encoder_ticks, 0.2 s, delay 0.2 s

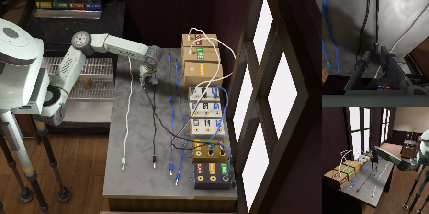R joints -72 114 82 96 79 112 47, 655 250 74, -16 33 -93, -94 -35 4, 27. Torso joints 607. Base. Camera 693 -1164 1433, 2 67 -74, 100 0 3
1229,3349,2983,3136,2945,3317,2582,27,607,0,0,2048

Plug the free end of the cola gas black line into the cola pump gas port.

1216,3347,2995,3156,2970,3317,2634,27,607,0,0,2048
